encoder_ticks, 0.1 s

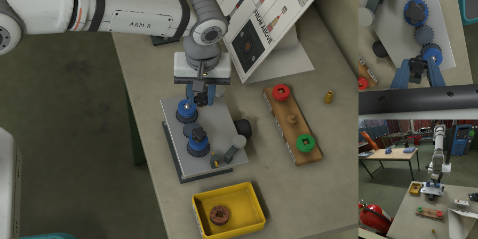R joints -9 24 89 0 67 -71, 604 89 137, 0 0 -100, -99 17 0, 29. Torso joints 427. Camera 457 -642 1072, 8 59 -81, 99 -14 0
1942,2317,3062,2047,2813,1239,29,427

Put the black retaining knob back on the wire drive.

1928,2287,3093,2047,2813,1026,20,427
